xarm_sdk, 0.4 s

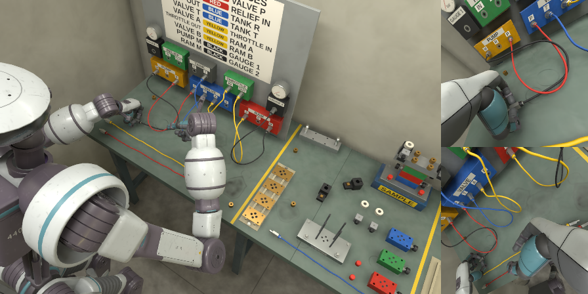R 580 -13 969, -14 90 -41, 39 -33 -86, 15, tips 21 33 153, 23 83 155, 9 54 93. L 619 272 802, 4 0 -100, -98 -20 -4, 1, tips 24 -42 132, 27 -72 135, 9 -55 80. Base. Camera -68 -651 2067, 50 32 -80, 56 -83 2
right.set_servo_cartesian([579.9, -12.8, 968.5, -115.4, -17.9, 17.0])
right.set_gripper_position(107)
right.move_thumb(21.4, 33.2, 152.9)
right.move_index(23.0, 83.1, 154.7)
right.move_middle(8.8, 54.1, 92.9)
left.set_servo_cartesian([618.5, 271.9, 801.6, -177.8, -0.4, -78.5])
left.set_gripper_position(8)
left.move_thumb(24.0, -41.6, 132.1)
left.move_index(27.3, -71.7, 134.9)
left.move_middle(8.7, -54.6, 79.6)
base.move(0.0, 0.0, 0.0)

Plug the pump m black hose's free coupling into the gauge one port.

right.set_servo_cartesian([580.3, -12.6, 968.5, -115.4, -17.9, 17.0])
right.set_gripper_position(106)
right.move_thumb(21.6, 33.3, 152.9)
right.move_index(22.9, 83.4, 154.7)
right.move_middle(8.7, 54.0, 92.3)
left.set_servo_cartesian([617.3, 271.3, 820.3, -177.9, -0.4, -79.0])
left.set_gripper_position(0)
left.move_thumb(25.7, -50.0, 129.0)
left.move_index(28.8, -62.7, 129.9)
left.move_middle(8.7, -54.8, 79.3)
